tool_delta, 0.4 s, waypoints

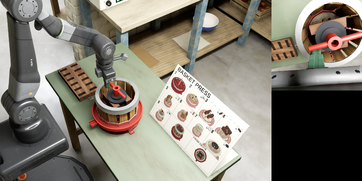R -120 1007 927, 0 100 0, 46 0 -89, 0. Base. Camera 1210, 1 75 66, 100 -1 0

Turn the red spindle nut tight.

R493506446501502500540 B500500500
